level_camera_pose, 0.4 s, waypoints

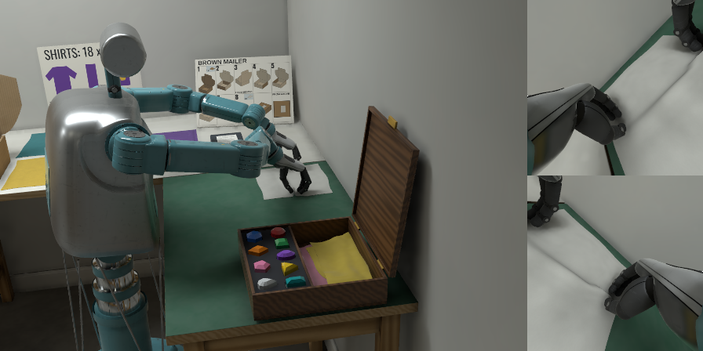R 60 885 1854, 3 100 1, 99 -3 11, 14, tips 16 36 122, 21 63 124, 4 68 124. L 40 884 2046, 1 100 0, -99 1 -11, 16, tips 16 -35 122, 21 -63 124, 4 -69 125. Base. Camera 899, -2 41 91, 100 5 0
R515721713503600501599497511014t500500500i500500500m500500500 L510721761501600500401501489016t500500500i500500500m500500500 B500500500

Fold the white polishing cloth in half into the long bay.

R515721713503600501599497511025t499489503i501505502m500499502 L510721761501600500401501489021t499502502i500499501m500501500
